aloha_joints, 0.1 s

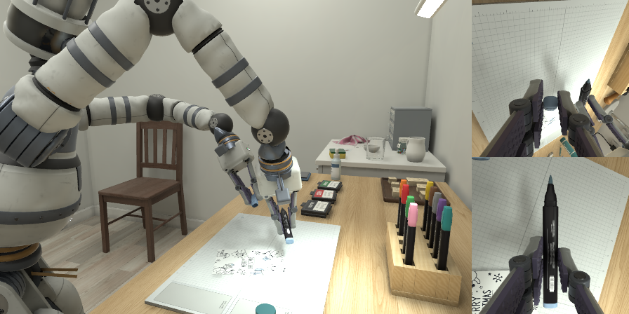R joints 154 12 -9 100 37 -28 -112, 490 -267 69, 31 25 -92, 88 -44 17, 16. L joints 110 12 78 78 -68 -40 100, 482 -125 85, 11 -66 -74, 65 -52 56, 15. Torso joints 408. Camera 134 -837 339, 38 90 -19, 92 -39 -2
[1.924, 0.212, 1.354, 1.362, -1.187, -0.692, 1.738, 0.13, 2.688, 0.214, -0.159, 1.739, 0.644, -0.480, -1.962, 0.13, 0.408]

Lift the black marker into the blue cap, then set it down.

[1.864, 0.180, 1.417, 1.192, -1.032, -0.772, 1.836, 0.00, 2.720, 0.294, -0.130, 1.772, 0.580, -0.468, -2.105, 0.00, 0.408]
